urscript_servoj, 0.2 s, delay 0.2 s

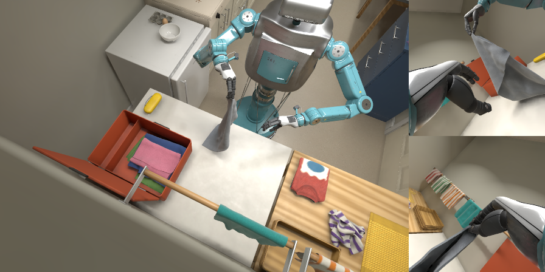R joints 69 30 -22 109 57 -68 10, 579 -123 463, 53 41 -74, 58 46 67, 0, tips 16 39 125, 22 49 125, 4 48 125. L joints 49 53 -53 116 52 -15 12, 528 90 242, 47 -54 -70, -46 53 -72, 66, tips 15 -6 124, 21 -87 126, 4 -87 125. Torso joints 316. Base. Camera 1135 9 1278, -38 -17 -91, -44 90 2
servoj([1.1967, 0.5245, -0.3780, 1.9036, 0.9897, -1.1888, 0.1754]) # right
rq_move(255) # right
set_thumb([0.016, 0.039, 0.125]) # right
set_index([0.022, 0.049, 0.125]) # right
set_middle([0.004, 0.048, 0.125]) # right
servoj([0.8615, 0.9174, -0.9334, 2.0236, 0.9077, -0.2677, 0.2136]) # left
rq_move(81) # left
set_thumb([0.015, -0.006, 0.124]) # left
set_index([0.021, -0.087, 0.126]) # left
set_middle([0.004, -0.087, 0.125]) # left
set_torso([0.316])
set_base([0.000, 0.000, 0.0000])

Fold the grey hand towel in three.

servoj([1.1914, 0.5242, -0.3752, 1.9077, 0.9840, -1.1856, 0.1823]) # right
set_thumb([0.019, 0.072, 0.109]) # right
set_index([0.018, 0.028, 0.115]) # right
set_middle([0.005, 0.040, 0.120]) # right
servoj([0.8644, 0.9194, -0.9359, 2.0231, 0.9113, -0.2674, 0.2131]) # left
rq_move(80) # left
